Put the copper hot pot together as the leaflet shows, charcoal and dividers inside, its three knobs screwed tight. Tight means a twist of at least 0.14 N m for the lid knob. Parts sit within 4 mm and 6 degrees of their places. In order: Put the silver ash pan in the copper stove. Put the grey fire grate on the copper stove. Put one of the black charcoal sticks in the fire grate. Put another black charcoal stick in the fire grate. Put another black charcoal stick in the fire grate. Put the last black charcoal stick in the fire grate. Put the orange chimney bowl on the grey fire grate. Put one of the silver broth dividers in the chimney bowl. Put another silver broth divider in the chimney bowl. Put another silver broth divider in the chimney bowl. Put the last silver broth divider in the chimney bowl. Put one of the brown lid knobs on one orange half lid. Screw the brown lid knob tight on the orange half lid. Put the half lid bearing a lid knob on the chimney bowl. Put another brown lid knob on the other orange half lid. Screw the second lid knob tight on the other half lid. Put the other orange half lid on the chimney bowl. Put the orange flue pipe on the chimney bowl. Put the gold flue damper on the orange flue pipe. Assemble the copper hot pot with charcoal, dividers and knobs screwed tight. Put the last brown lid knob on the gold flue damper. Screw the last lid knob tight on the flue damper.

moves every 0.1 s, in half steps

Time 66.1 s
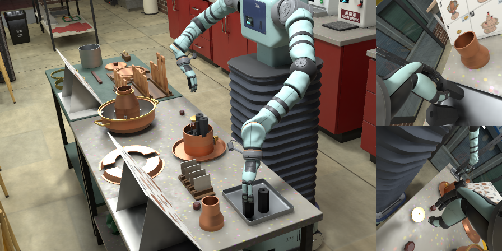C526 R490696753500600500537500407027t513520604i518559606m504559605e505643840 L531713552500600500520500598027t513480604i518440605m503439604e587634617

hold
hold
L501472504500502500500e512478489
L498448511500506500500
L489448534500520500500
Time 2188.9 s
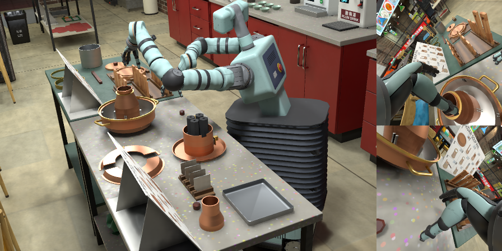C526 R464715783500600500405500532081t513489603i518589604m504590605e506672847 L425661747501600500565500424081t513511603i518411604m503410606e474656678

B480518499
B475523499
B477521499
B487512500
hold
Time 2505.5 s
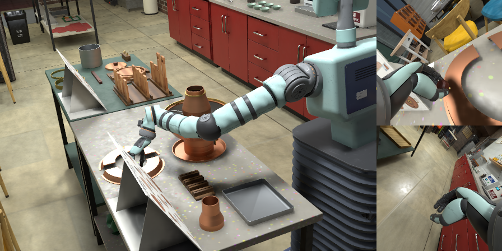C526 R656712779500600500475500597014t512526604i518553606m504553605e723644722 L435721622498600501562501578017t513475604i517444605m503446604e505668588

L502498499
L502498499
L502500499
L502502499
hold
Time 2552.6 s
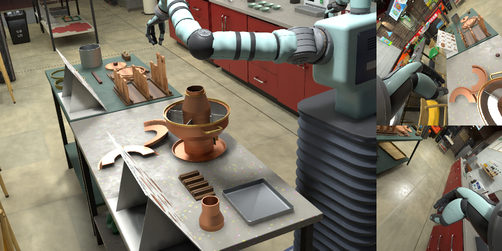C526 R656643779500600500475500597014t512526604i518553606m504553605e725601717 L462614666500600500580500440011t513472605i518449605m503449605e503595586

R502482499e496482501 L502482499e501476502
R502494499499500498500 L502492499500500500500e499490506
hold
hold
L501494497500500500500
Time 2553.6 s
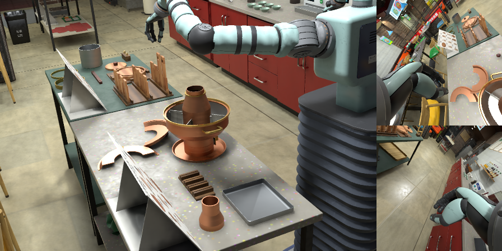C526 R654640781501600500474500596014t512526604i518553606m504553605e724598720 L461611665500600500581500441011t513472605i518449605m503449605e504592587

B513485518
B517482523
B520478527
B523474532
L503496501 B527471536
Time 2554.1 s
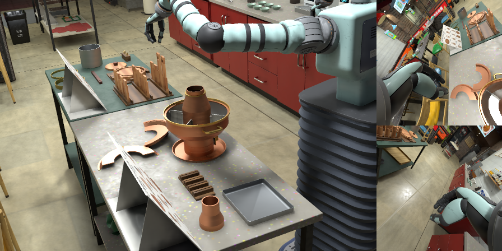C526 R642640797501600500465501594014t512526604i518553606m504553605e718599743 L461611664500600500586500449011t513472605i518449605m503449605e511592589

B530468540
B533465544
B536463547
B538460550
B540458554
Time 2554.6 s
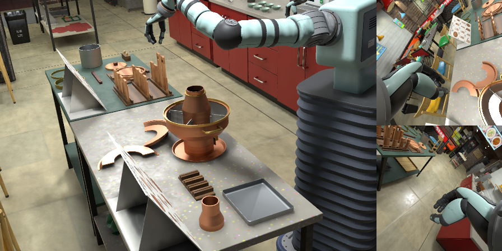C526 R617640823501600500449501586014t512526604i518553606m504553605e700599783 L462611660500600500594500465011t513472605i518449605m503449605e524592595

B543456557
B545454559
B547452561
B548451563
R500498500 B549450564
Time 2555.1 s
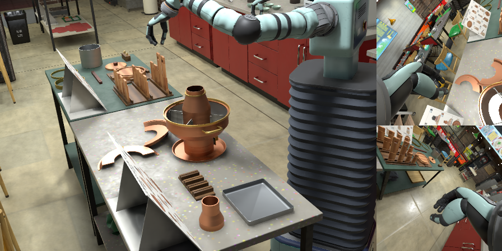C526 R577640849501600500430501572014t512526604i518553606m504553605e667599829 L464611656500600500599500487011t513472605i518449605m503449605e539592606

B550449565
B551448566
B551448567
B551449567
B550449566
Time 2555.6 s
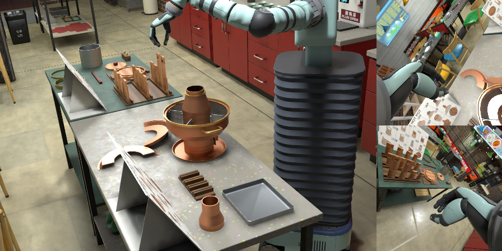C526 R527641867501600500414501552014t512526604i518553606m504553605e619599871 L467611651500600499599500513011t513472605i518449605m503449605e552592622

B549450565
B549450564
B548451562
B546453561
B544454558
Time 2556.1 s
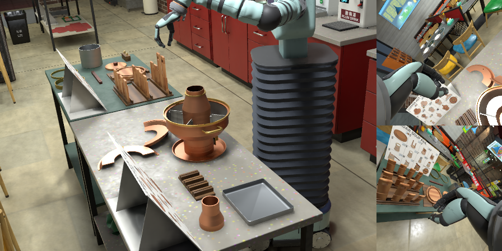C526 R476641872501600500404501529014t512526604i518553606m504553605e565598898 L471611647500600500593500537011t513472605i518449605m503449605e561592640

B543456556
B541458554
B538460550
B535463547
B532466543
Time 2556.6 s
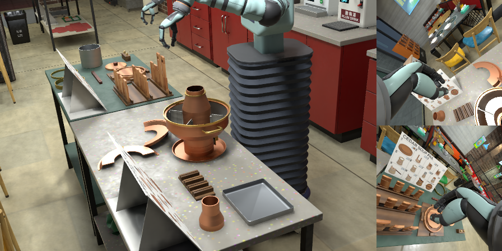C526 R434641866501600500400501509014t512526604i518553606m504553605e516598910 L474611645501600500583500555011t513472605i518449605m503449605e565592656

B530469539
B527472535
B523475531
B519479527
B516482523
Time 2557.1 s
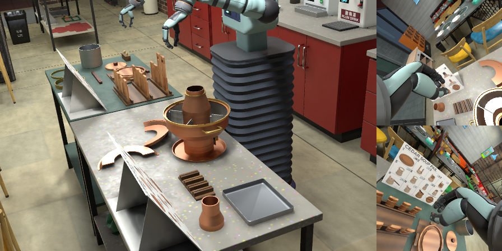C526 R408641857501600500400501496014t512526604i518553606m504553605e484598912 L477611644501600500575500566011t513472605i518449605m503449605e565592667

B513486517
B509490512
B505494508
hold
hold
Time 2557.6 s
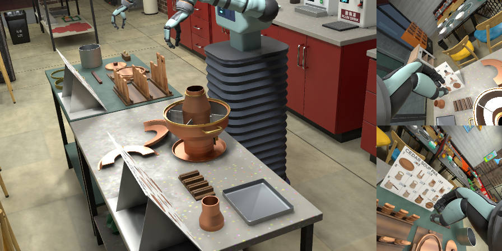C526 R400641854501600500400501492014t512526604i518553606m504553605e473598911 L478611644501600500573500569011t513472605i518449605m503449605e565592671

hold
hold
hold
hold
hold
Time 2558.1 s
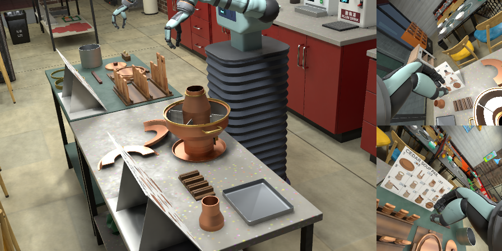C526 R400640853501600500400501492014t512526604i518553606m504553605e473598911 L479611643501600500573500569011t513472605i518449605m503449605e565592671

hold
hold
L497520517503506498500t500503500i500498500m500498500
L487546535505512497500t500508500i500492500m500492500
L481562547506514494500t500513500i500487500m500487500
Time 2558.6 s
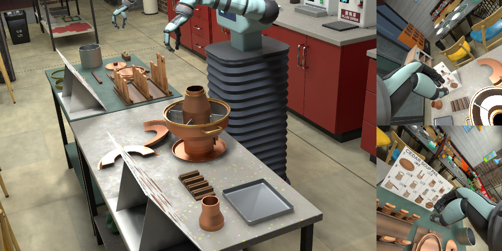C526 R400640854500600500400501492014t512526604i518553606m504553605e473598911 L477617647502600502576497565016t513475605i518447605m503446605e565594670

L476572554509516492500t500517500i500483500m500484500
L476576557509518492500t500518500i500482500m500484500
L477576559509518492500t500519500i500482500m500482500
L477576559508518490500t500517500i500482500m500482500
L476576557508518490500t500515498m500484499
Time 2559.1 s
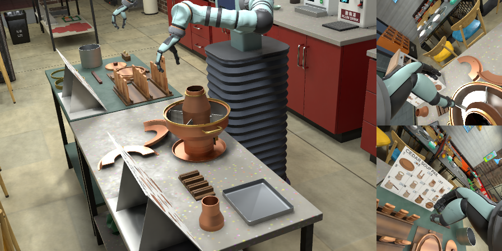C526 R400640854501600500400501492014t512526604i518553606m504553605e473598911 L470638663512599508585486551069t513501605i518419606m503420606e559604671

L476576557508518490500i500493499m500490500
L476576557506518491500i500497499
L476576557506518491500m500499500
L477576556506518491500i500499500
L477576556506518491500
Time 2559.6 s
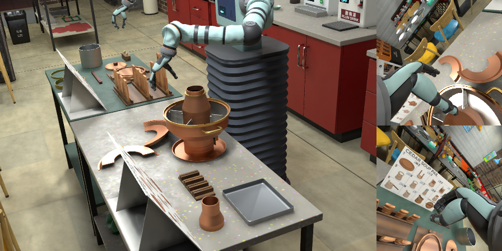C526 R400640854501600500400501492014t512526604i518553606m504553605e473598911 L463661679523597511590474535081t513510603i518414605m503411605e548616675

L477576559506518491500
L477576559503518491500
L477576559503518491500
L476576557503516491500
L476576557502516489500
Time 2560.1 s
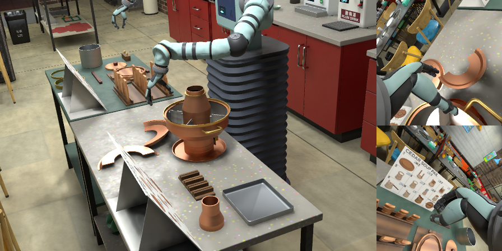C526 R400640854501600500400501492014t512526604i518553606m504553605e473598911 L457683695535593510591464518081t513510603i518411604m503411605e536628684

L478580553503516491500
L481582547503514493500
L488586532499510496500
L493584522501506497500
L499566510500504500500
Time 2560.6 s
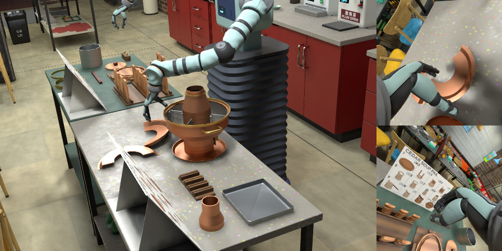C526 R400641854501600500400501492014t512526604i518553606m504553605e473598911 L452707707544590508589456506081t513510603i518411604m503411605e525639698

L503544501
L502520499
hold
hold
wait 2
L503498498
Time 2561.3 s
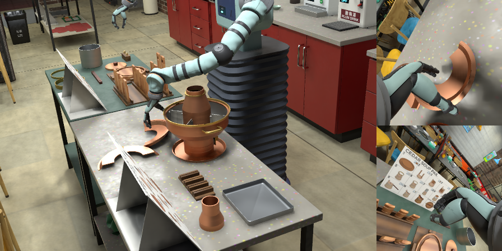C526 R400641854501600500400501492014t512526604i518553606m504553605e473598911 L452713707543590507590456506081t513510603i518411604m503411605e524641701

L502498496
hold
hold
hold
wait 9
L508512504494500499500t500499501i500502501m500502500
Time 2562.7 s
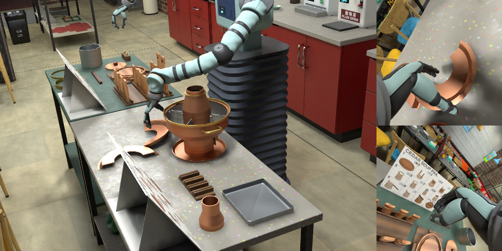C526 R400640854501600500400501492014t512526604i518553606m504553605e473598911 L452714706543590506590456506081t513510603i518411604m503411605e524641701

L513530508492500498500
L514534507492498498500
L515530504492498498500
L514526503
L513520501t500497501i500502501m500503500
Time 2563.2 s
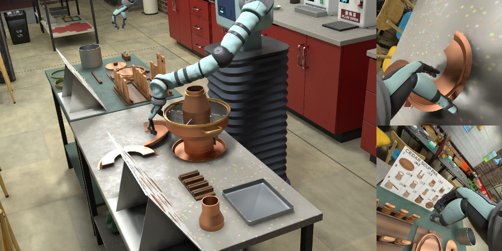C526 R400641854501600500400501492014t512526604i518553606m504553605e473598911 L455723708545589501589455510081t513509604i518413605m503412605e524645704

L512516499t500492501i500508500m500508500
L512514499t500488501i500511500m500512500
L509508499t500494500i500505500m500501500
Lt500495501i500500501m500499500
Lt500487502i500506502m500501500
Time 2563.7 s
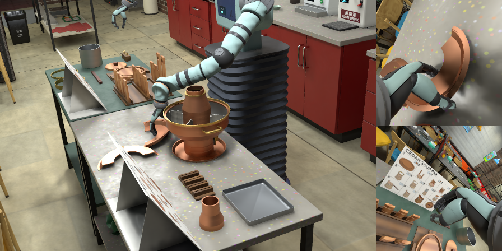C526 R400640854501600500400501492014t512526604i518553606m504553605e473598911 L457725708544590501589456510069t513501605i518419606m503419605e525646704

Lt501479502i499512502m500506500
Lt501481501
Lt501480500i500515501m500506500
hold
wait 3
L503486501
